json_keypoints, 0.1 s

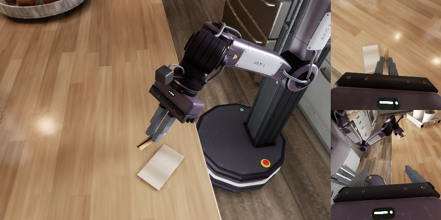R 392 -120 272, -13 82 -56, 99 12 -5, 110. L 504 414 56, 54 31 -78, 50 -86 0, 12. Camera 519 729 507, -8 -64 -76, -99 14 -1
{"right": {"points": [407.2, -218.4, 338.9, 327.5, -127.9, 275.0, 456.5, -112.5, 268.4]}, "left": {"points": [439.2, 376.2, 149.4, 512.5, 399.8, 56.0, 496.3, 427.7, 55.8]}}

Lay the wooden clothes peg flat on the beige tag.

{"right": {"points": [407.2, -218.6, 338.9, 327.6, -128.1, 274.9, 456.5, -112.7, 268.4]}, "left": {"points": [431.7, 403.0, 140.9, 500.5, 435.1, 47.4, 489.6, 452.0, 47.4]}}
